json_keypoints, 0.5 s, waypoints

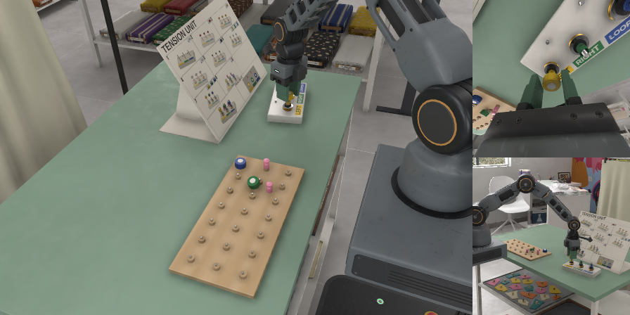R 457 -341 81, 0 1 -100, -41 -91 0, 35. Base. Camera 153 664 701, 33 -70 -63, -92 -40 -4
{"arm": {"points": [457.3, -341.7, 201.4, 468.4, -316.2, 81.5, 445.8, -365.9, 81.2]}, "base": [0.0, 0.0, 0.000]}

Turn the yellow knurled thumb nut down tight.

{"arm": {"points": [457.1, -341.8, 201.6, 439.2, -320.3, 81.8, 474.5, -361.9, 81.4]}, "base": [0.1, 0.0, 0.000]}
